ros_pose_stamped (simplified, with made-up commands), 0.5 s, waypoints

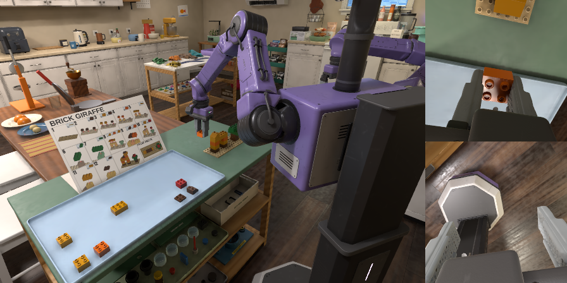R 355 -260 291, 0 0 -100, 0 -100 0, 94. L 499 279 139, -1 1 -100, -86 -50 0, 31. Base. Camera -465 564 618, 84 -29 -46, -34 -94 -2
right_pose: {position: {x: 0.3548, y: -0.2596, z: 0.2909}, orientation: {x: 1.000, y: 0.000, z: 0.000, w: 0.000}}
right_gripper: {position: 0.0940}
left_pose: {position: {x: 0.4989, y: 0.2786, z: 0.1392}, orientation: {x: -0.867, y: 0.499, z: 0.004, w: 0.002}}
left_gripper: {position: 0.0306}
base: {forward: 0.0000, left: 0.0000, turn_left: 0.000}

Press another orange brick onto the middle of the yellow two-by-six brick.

right_pose: {position: {x: 0.3548, y: -0.2598, z: 0.2906}, orientation: {x: 1.000, y: 0.000, z: 0.000, w: 0.000}}
left_pose: {position: {x: 0.5558, y: 0.1806, z: 0.1350}, orientation: {x: -0.866, y: 0.500, z: 0.002, w: 0.001}}
left_gripper: {position: 0.0213}
base: {forward: 0.0001, left: -0.0001, turn_left: 0.000}
